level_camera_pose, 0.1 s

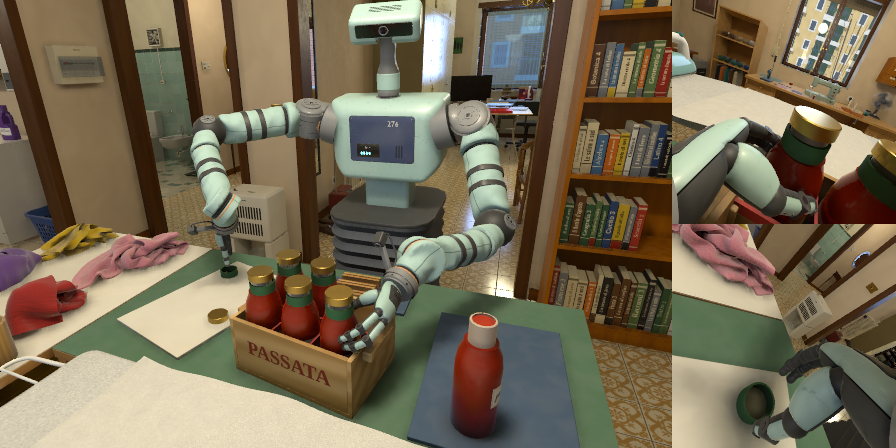R -310 471 1007, 2 100 0, -26 0 97, 55, tips 12 6 105, 18 73 105, 3 73 105. L -1 400 572, -90 42 -13, -14 1 99, 59, tips 13 -4 104, 17 -74 106, 2 -77 105. Base. Camera 534, -1 36 93, 100 3 0
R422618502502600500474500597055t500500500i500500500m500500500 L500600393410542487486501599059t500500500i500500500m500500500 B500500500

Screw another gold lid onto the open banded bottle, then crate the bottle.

R422618502502600500474501597055 L500600393410542487486500599062t500502500i500499500m500498500
